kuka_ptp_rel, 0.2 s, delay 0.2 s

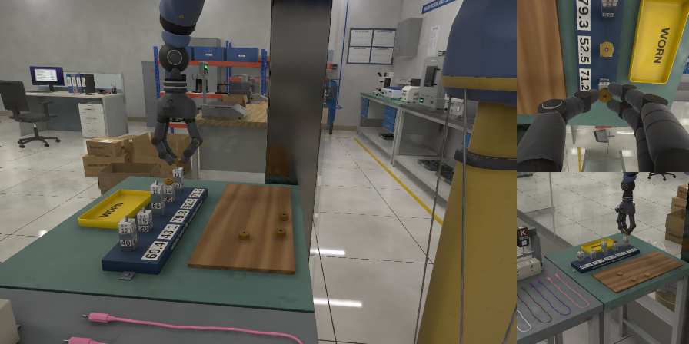R joints -36 98 -113 85 59 9 -158, -259 -950 133, 1 0 -100, -22 -98 0, 13, tips 0 -18 176, 15 18 178, -15 18 177. Torso joints 903. Base. Camera 629 -837 373, -94 12 -31, 12 99 3

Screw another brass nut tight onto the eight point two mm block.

PTP_REL {A1 0.08, A2 -0.18, A3 0.18, A4 -0.17, A5 -0.26, A6 -0.03, A7 0.02}
GRIP(0.0)
